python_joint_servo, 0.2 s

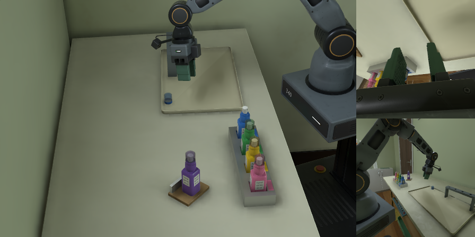R joints 16 28 94 18 62 16, 532 -78 128, 3 28 -96, -65 -72 -23, 36. Torso joints 408. Base. Camera 1086 1373 1082, -27 -76 -58, -93 36 -3
arm.servo_j([0.273, 0.482, 1.636, 0.318, 1.091, 0.284])
arm.gripper.move(0.036)
torso.move(0.408)
base.move(0.000, 0.000, 0.000)

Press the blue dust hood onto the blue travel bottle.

arm.servo_j([0.267, 0.549, 1.594, 0.158, 0.962, 0.128])
